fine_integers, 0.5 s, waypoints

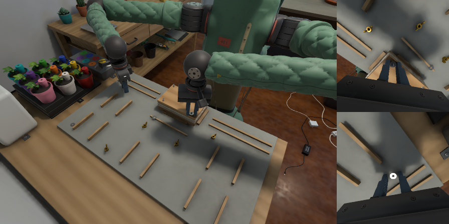R 547 -412 24, 0 0 -100, -65 -76 0, 28. L 615 -60 77, 0 0 -100, 32 -95 0, 17. Camera 1068 39 598, -60 -26 -75, -39 92 0
54740,-41182,2403,29440,-10928,44,2842,61454,-6049,7681,-30977,-5169,-37,1736

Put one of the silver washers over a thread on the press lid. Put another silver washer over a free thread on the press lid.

54640,-41090,2728,29417,-10921,24,1541,61531,-6123,7991,-30943,-5310,-12,3236
